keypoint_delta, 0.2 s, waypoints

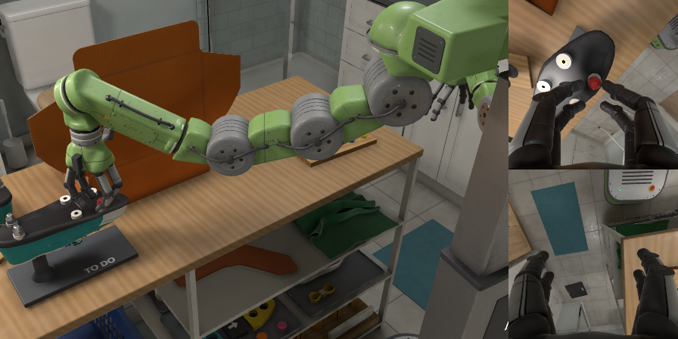R 592 869 1508, 0 100 0, -88 0 -47, 126, tips 18 -74 147, 18 74 147, -18 74 147, -18 -74 147. L -330 788 961, -2 100 -6, 94 0 -34, 24, tips 18 20 147, 18 -20 147, -18 -20 147, -18 19 146. Base. Camera 982, 1 59 81, 100 -1 0

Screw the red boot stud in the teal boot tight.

R500500500500500500500500500 L504501500508501521513501477t500500500i500500500m500500500r500500500 B500500500
